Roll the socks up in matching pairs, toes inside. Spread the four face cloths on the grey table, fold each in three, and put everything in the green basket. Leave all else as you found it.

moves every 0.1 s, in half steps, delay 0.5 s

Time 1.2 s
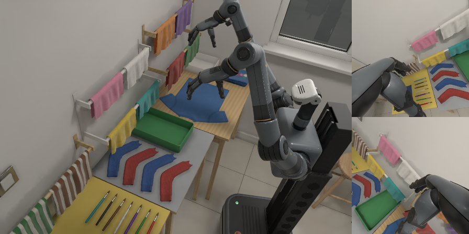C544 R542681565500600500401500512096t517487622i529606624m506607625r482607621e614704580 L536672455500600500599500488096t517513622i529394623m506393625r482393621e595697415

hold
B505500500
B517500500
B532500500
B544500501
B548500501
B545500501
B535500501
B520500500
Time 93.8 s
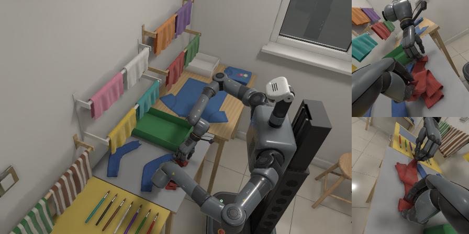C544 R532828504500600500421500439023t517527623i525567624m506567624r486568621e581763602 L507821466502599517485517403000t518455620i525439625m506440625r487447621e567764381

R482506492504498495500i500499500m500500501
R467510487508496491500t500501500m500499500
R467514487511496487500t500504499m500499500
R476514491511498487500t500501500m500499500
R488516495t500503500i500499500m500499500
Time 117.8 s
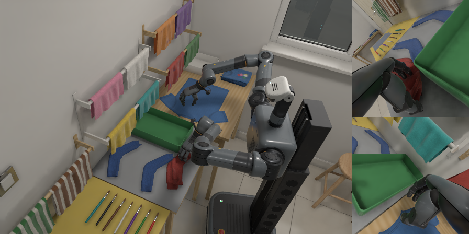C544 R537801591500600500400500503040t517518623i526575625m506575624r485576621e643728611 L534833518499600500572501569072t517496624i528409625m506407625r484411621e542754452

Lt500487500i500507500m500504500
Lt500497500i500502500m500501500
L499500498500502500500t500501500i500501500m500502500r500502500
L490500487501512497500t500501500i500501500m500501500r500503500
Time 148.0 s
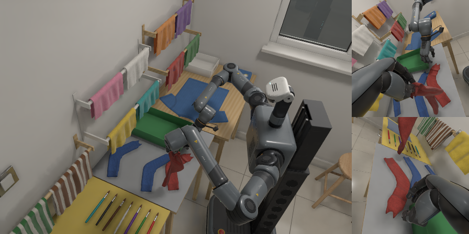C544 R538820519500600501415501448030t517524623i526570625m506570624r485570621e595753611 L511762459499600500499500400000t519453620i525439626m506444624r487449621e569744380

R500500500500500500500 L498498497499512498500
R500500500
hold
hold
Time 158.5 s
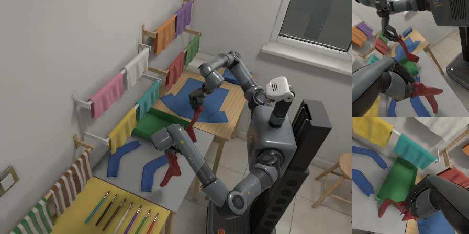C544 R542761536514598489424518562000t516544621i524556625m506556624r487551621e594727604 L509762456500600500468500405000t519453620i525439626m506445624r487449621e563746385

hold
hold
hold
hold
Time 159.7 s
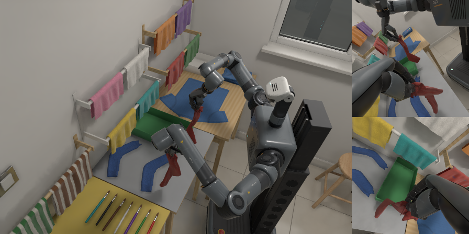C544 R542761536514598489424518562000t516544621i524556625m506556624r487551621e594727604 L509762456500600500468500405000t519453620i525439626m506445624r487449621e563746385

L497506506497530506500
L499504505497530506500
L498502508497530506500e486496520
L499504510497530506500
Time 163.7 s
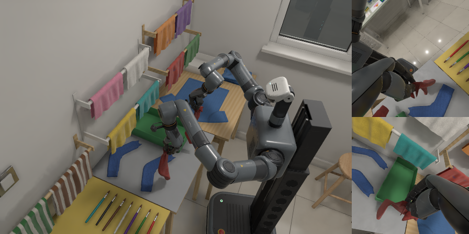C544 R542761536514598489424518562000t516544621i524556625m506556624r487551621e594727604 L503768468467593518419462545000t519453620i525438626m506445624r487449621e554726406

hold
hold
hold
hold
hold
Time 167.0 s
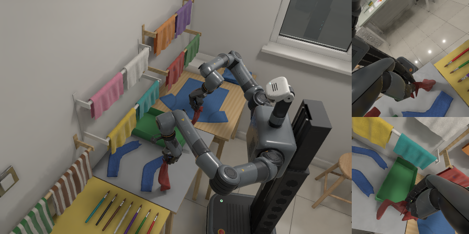C544 R542761536514598489424518562000t516544621i524556625m506556624r487551621e594727604 L505778462466593513414464536000t519453620i525438626m506445624r487449621e556729400

L522524515500474493500
L521524513500474493500e500500500
L524524514499472491500
L521522513499472491500
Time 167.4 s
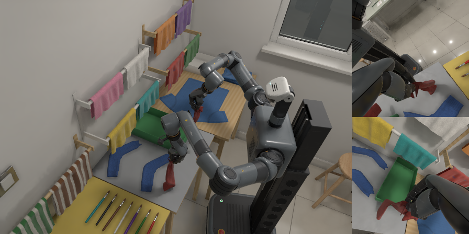C544 R542761536514598489424518562000t516544621i524556625m506556624r487551621e594727604 L512783466468594508409467525000t519453620i525438626m506445624r487449621e555730401

L520524514500474493500
L518524515500474493500
L517522513500474493500
L515520514503472494500
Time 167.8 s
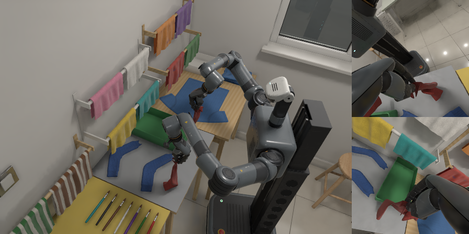C544 R542761536514598489424518562000t516544621i524556625m506556624r487551621e594727604 L517788469472596502404472506000t519453620i525438626m506445624r487449621e555731401

L515520514503470494500
L515520514503470494500e505500493
L512520514504470495500
L512518514504470495500
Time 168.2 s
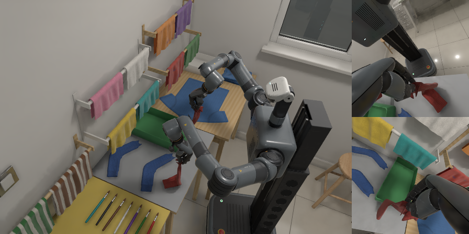C544 R542761536514598489424518562000t516544621i524556625m506556624r487551621e594727604 L522793472478597496404477486000t519453620i525438626m506445624r487449621e554733401

L514520513504470495500
L512520514504470495500
L511520515504470495500
L511518515504470495500
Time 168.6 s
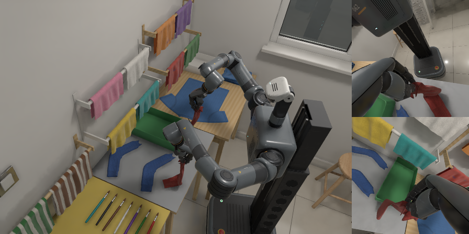C544 R542761536514598489424518562000t516544621i524556625m506556624r487551621e594727604 L525798475483598494409482464000t519453620i525438626m506445624r487449621e555733399

L511516515504470495500
L510518513504472495500e507498492
L507518512504472495500
L505510509502482496500
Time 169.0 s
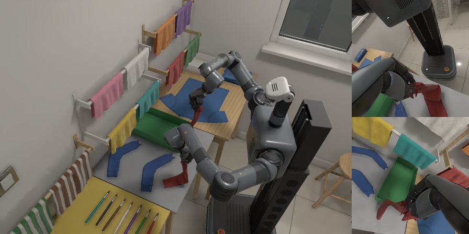C544 R542761536514598489424518562000t516544621i524556625m506556624r487551621e594727604 L528803479489599493421487441000t519453620i525438626m506445624r487449621e556735397

hold
hold
hold
hold
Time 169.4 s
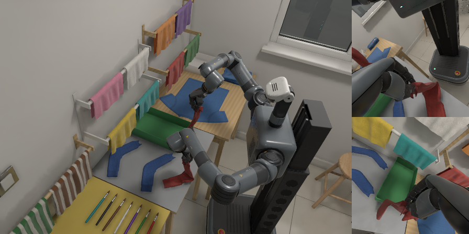C544 R542761536514598489424518562000t516544621i524556625m506556624r487551621e594727604 L530807482494600494436491424000t519453620i525438626m506445624r487449621e557736395

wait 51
L503510512503492498500
L507520524505484497500
L509524527505480497500
L507524528508480498500
L507524528508482498500
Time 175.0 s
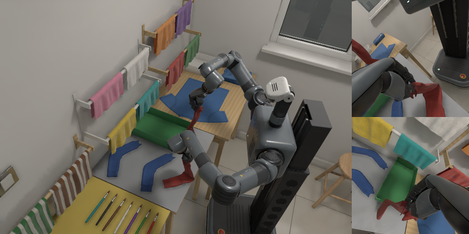C544 R542761536514598489424518562000t516544621i524556625m506556624r487551621e594727604 L531807482495600494437492422000t519453620i525438626m506445624r487449621e557736395

L506524527505482497500
L506524527507480496500
L505522525508480498500e496504505
L505524525510486497500e494508506
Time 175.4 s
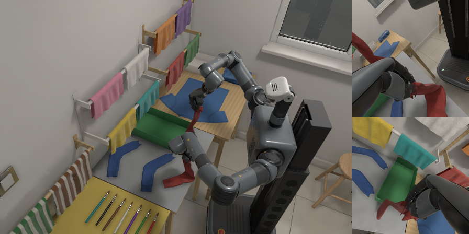C544 R542761536514598489424518562000t516544621i524556625m506556624r487551621e594727604 L532812488498600498449497414000t519453620i525438626m506445624r487449621e556738395

L505524525514490496500e495514503
L505526525516490495500e496520500
L504524528514490496500e494526501
L503522526514492496500e494530501
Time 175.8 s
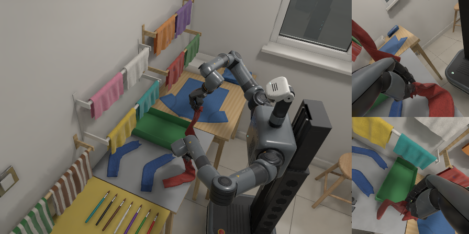C544 R542761536514598489424518562000t516544621i524556625m506556624r487551621e594727604 L533818494501600502462502408000t519453620i525438626m506444624r487449621e555740396

L503522521514492496500e495526503
L502522515514490496500
L502520508516492495500
L501516502519494493500
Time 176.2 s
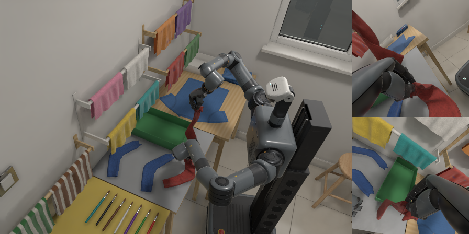C544 R542761536514598489424518562000t516544621i524556625m506556624r487551621e594727604 L534823499503599512468512406000t519453620i525438626m506444624r487449621e553744397

L499514494524496493500
L499512491527496494500
L498512489529496495500
L498512489528498493500
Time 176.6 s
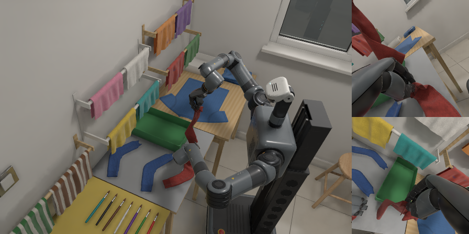C544 R542761536514598489424518562000t516544621i524556625m506556624r487551621e594727604 L535828504505597522475523406000t519453620i525438626m506444624r487449621e553750396

L497514490527498494500
L497512490522498494500
L497512488519500496500e529552490
L497512483517500497500e530552492
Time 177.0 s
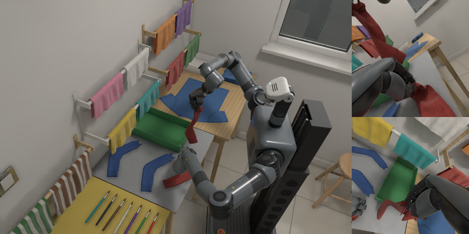C544 R542761536514598489424518562000t516544621i524556625m506556624r487551621e594727604 L535831504509590543480543412000t519453620i525438626m506444625r487449621e559764390

L498512480516500495500e530546492
L495510480516500495500e529544495
L495510480516500495500e527540498
Le518524499
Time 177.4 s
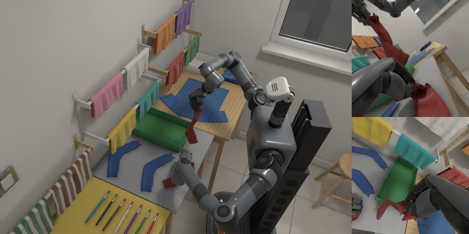C544 R542761536514598489424518562000t516544621i524556625m506556624r487551621e594727604 L534833502511581557483558421000t519453620i525438626m506444625r487449621e565777386

L500502496503500501500
hold
hold
hold
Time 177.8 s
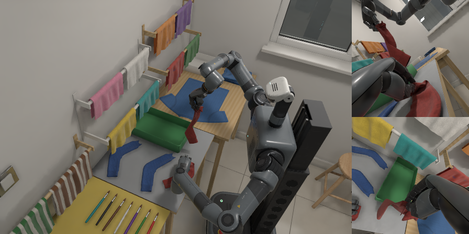C544 R542761536514598489424518562000t516544621i524556625m506556624r487551621e594727604 L534835497514573567485568429000t519452620i525438626m506444625r487449621e572786385

hold
hold
hold
hold
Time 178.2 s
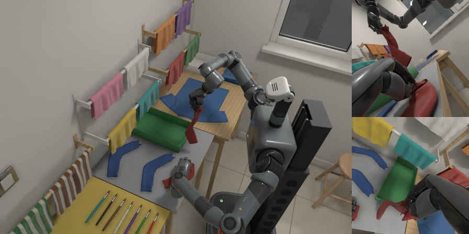C544 R542761536514598489424518562000t516544621i524556625m506556624r487551621e594727604 L534835497514572568484569429000t519452620i525438626m506444625r487449621e573787385

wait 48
L501498502488500503500t502480490i498522492m500508496
L502498503475500505500t500492497i499515495m500504498r500497500e487470494
L502498503471498505500t499506502i499507498m500500499r500495500
L502498503471498505500t498512503i500503499m500497500r499493500
L501496502472498507500t498514503
L501498502471500505500t499512502i500500499m500497500r500496500
L501498502471500505500t500505501i500498500m500498500r500497500
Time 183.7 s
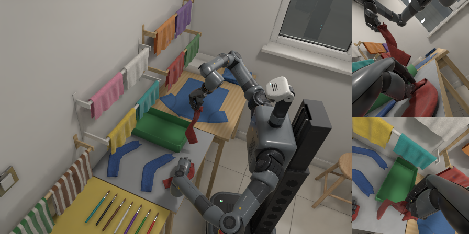C544 R542761536514598489424518562000t516544621i524556625m506556624r487551621e594727604 L534835497512579561483562423000t518453620i525439626m506444625r487448621e571784384

L501498502472498507500i500497500m500498500
L502498499472498507500t500502500i500496500m500496500r500496500
L501500497473500506500t500501500m500497500r500498500
L501500497473500506500t500505500i500495500m500495500r500495500
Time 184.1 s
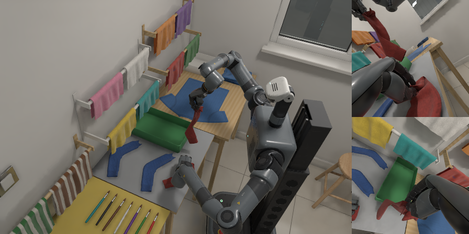C544 R542761536514598489424518562000t516544621i524556625m506556624r487551621e594727604 L534836497508590542482543411008t517466624i525442625m506441625r486441621e565773385

L501502497475500505500t500502499i500498500m500498500r500498500
L498502497475500505500t500506499i501494500m500494500r499494500e480470521
L498502497473502506500t500502500i500498500m500498500r500498500
L499502498473502506500t500507500i501493500m500493500r499493500
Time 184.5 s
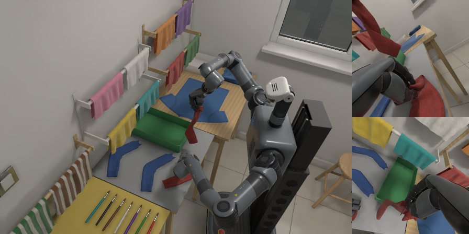C544 R542761536514598489424518562000t516544621i524556625m506556624r487551621e594727604 L534836496503598519481520404015t517469624i525438624m506437624r486438621e560763388

L503502501475500505500
L501500502481500504500
L501500502488500503500
L500500500489500502500i500498500
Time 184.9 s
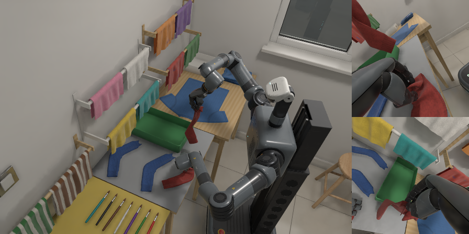C544 R542761536514598489424518562000t516544621i524556625m506556624r487551621e594727604 L533836494500600502480502402023t517473623i525433624m506433624r486433621e556757393

L501500502489500502500i500498501
L501496502
L500488500500502500500r500501500
L501478497i500501500
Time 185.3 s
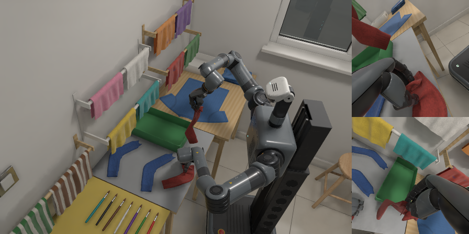C544 R542761536514598489424518562000t516544621i524556625m506556624r487551621e594727604 L533836494497599488480487403032t517478623i526429624m506429624r485428621e552755397

L501472497
L500468500503500501500t501496500i500504499m500501500r501506500
L497468499t500499500i500500499r500500501
L494470490503496498500r500499500
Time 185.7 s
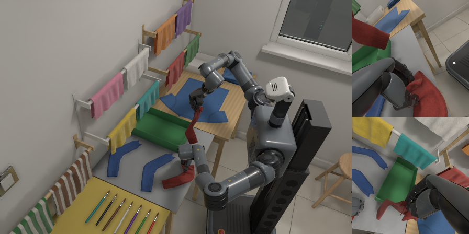C544 R542761536514598489424518562000t516544621i524556625m506556624r487551621e594727604 L533834494496599484480483404034t517478623i526427625m506428624r485428621e551754399

L489470481506492499500t500502500i500498500
L483468466509488499500m500499500
L476466451509488499500r500499500
L470468441508488498500r500499500e542474457
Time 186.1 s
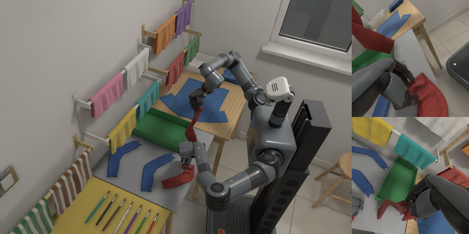C544 R542761536514598489424518562000t516544621i524556625m506556624r487551621e594727604 L533827494496599485480485403030t517476623i526430624m506429624r485431621e553751397

L466468434508488498500t500501500
L462468430506488499500r500499500
L462470427506488499500i500499500m500499500r500499500
L465470428506488499500
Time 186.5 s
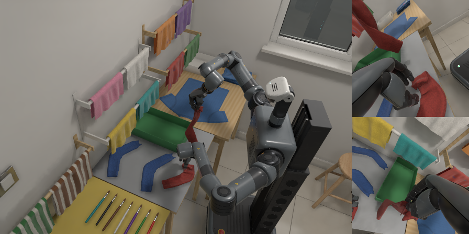C544 R542761536514598489424518562000t516544621i524556625m506556624r487551621e594727604 L529820485497600492488491401033t517478623i526428624m506428624r485429621e559748389

L464472431506488499500
L467476436503490498500
L469476439500492500500
L469478439500492500500
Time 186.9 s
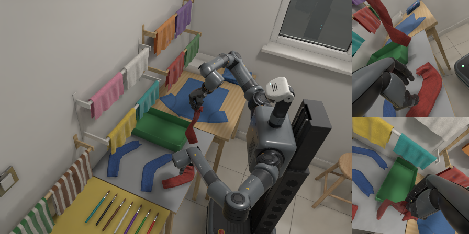C544 R542761536514598489424518562000t516544621i524556625m506556624r487551621e594727604 L521813470499600497498497400034t517478623i526428624m506428624r485428621e570744380

L469478439500492500500
L470480436499492498500e516484495
L470480436499494498500e511490496
L468480437498494501500e511494496
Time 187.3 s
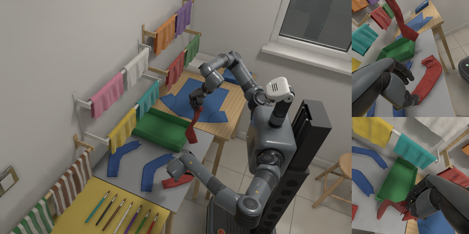C544 R542761536514598489424518562000t516544621i524556625m506556624r487551621e594727604 L515808457499600500504500400035t517478623i526427624m506427624r485427621e577741375

L467482436498492501500
L469482435500492500500
L469482435500492500500
L468484433500492500500
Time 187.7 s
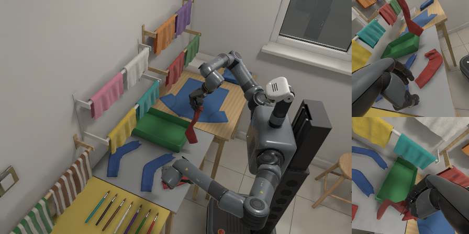C544 R542761536514598489424518562000t516544621i524556625m506556624r487551621e594727604 L507803441499600500511500401035t517478623i526427624m506427624r485427621e581739374

L470488436500492500500
L482494462
hold
L500498500
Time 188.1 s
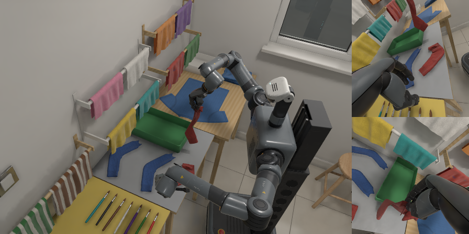C544 R542761536514598489424518562000t516544621i524556625m506556624r487551621e594727604 L501799429499600500516500401035t517478623i526427624m506427624r485427621e583739373

hold
hold
hold
hold
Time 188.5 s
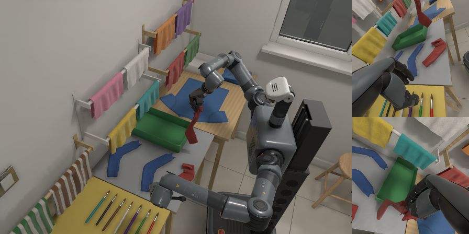C544 R542761536514598489424518562000t516544621i524556625m506556624r487551621e594727604 L497798420499600500519501402035t517478623i526427624m506427624r485427621e583739373

hold
hold
hold
hold
R499500498500502500500 L499500498
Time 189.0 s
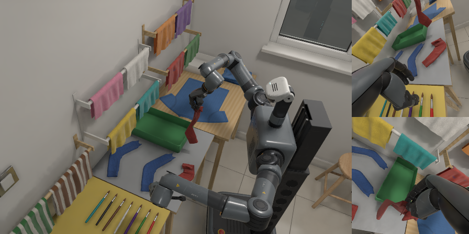C544 R542761536514598489424518562000t516544621i524556625m506556624r487551621e594727604 L497798420499600500519500402035t517478623i526427624m506427624r485427621e583739373

R496502493498514501500e492488491 L501502486500502500500
R491502489497528499500e487476482 L501504474500504500500
R488502484497532499500e483476478 L502504467500506500500
R490504483496532500500e482478476 L501504465499506498500
R488506484496534500500e484478477 L501504465499506498500
R489504485495534499500e485476474 L502504467500506500500
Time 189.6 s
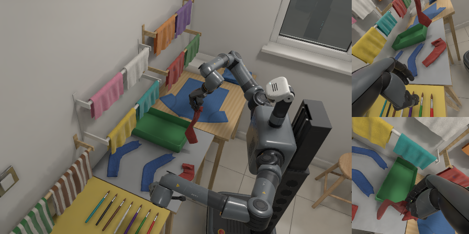C544 R542761536514598489425518564000t516544621i524556625m506556624r487551621e593726603 L497798419499600500519500402035t517478623i526427624m506427624r485427621e583739373

R488504484496532498500e485476474 L502504467500504500500
R490504483497532499500e487474473 L502502467500504500500
R490504483496532500500e489476474 L502504467500506500500
R488504484496532500500e489478474 L502504467500506500500
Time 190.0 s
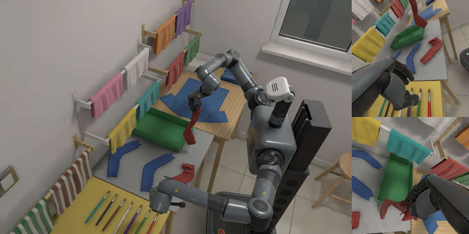C544 R539762532510598482445521581000t516544621i524556625m506556624r487551621e589721598 L497799411499600500514500401035t517478623i526427624m506427624r485427621e583740373

R488504484496532500500e488478472 L503504468500504500500
R487504482496534500500e488478472 L503504468497504499500
R487504482496534500500e485488474 L501502481
R487504482495532499500e482496476 L500500496500502500500
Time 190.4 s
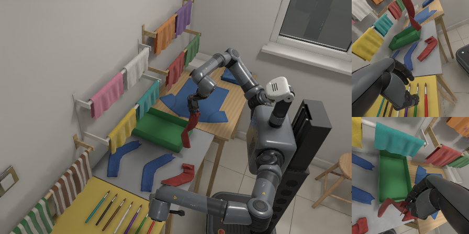C544 R537763528506597478465523591000t516544621i524556625m506556624r487551621e586716592 L497799405499600500511500401035t517478623i526427624m506427624r485427621e583740373

R488504484495532499500
R489504481496532500500
R489504481497532499500
R489504481496532498500i498481492
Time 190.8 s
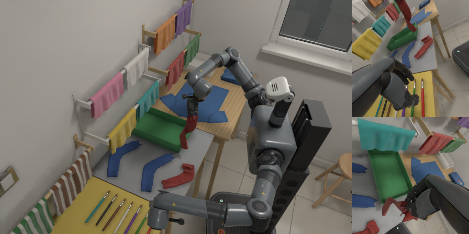C544 R534764524500596473489527596000t516545621i524556625m506556624r487551621e583711586 L498800398499600499508499400035t517478623i526427624m506427624r485427621e583741373

R486504480495532499500
R486504480496532500500m500490496 L500500500
R488504479496532500500
R488504479496532500500t505525487r500499500
